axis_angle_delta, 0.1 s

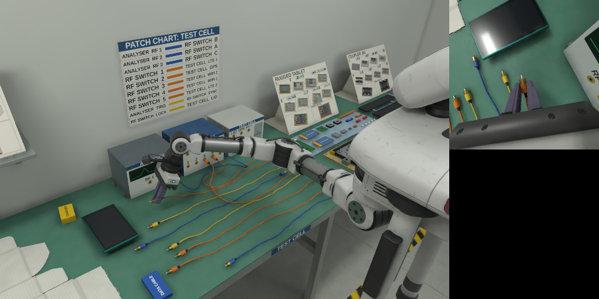R 819 332 873, 9 41 -91, 98 -21 0, 13. Base. Camera -65 755 1666, 66 -54 -52, -62 -78 2

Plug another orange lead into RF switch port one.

position: 0.6 -2.3 1.7; rotation: 0.00 0.00 -1.00 9.5; gripper: 0.0
